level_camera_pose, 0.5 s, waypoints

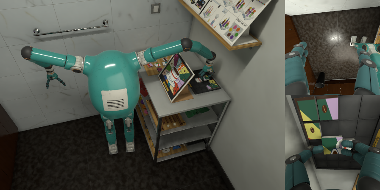R 557 1193 1358, 5 100 4, -96 6 -28, 41, tips 0 -30 130, 12 28 131, -12 28 131. L -763 1298 1356, 0 100 0, 99 0 15, 126, tips 0 75 145, 12 -74 147, -12 -74 147. Base. Camera 2109, 1 72 69, 100 -1 0
R639798590505600504404506472041t500500500i500500500m500500500 L309824589500600500599500515126t500500500i500500500m500500500 B500500500

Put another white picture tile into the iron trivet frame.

R644801584506600504404507472026t500511495i500491496m500490496
